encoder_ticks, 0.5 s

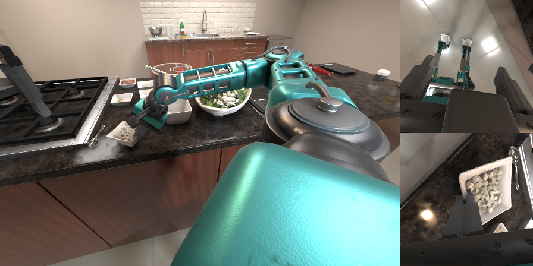R joints 87 81 -97 120 -110 49 -63, 471 -313 61, 55 19 -81, 77 26 58, 3. L joints 118 -1 -87 72 -64 101 -104, 404 -72 274, 0 0 -100, 0 -100 0, 94. Torso joints 219. Camera 85 -73 394, 40 -66 -63, -85 -52 0
3043,2966,947,3410,792,2609,1333,3,3387,2042,1063,2873,1318,3193,870,94,219

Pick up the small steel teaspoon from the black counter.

3037,2941,944,3391,800,2637,1329,26,3387,2042,1063,2873,1318,3193,870,94,219
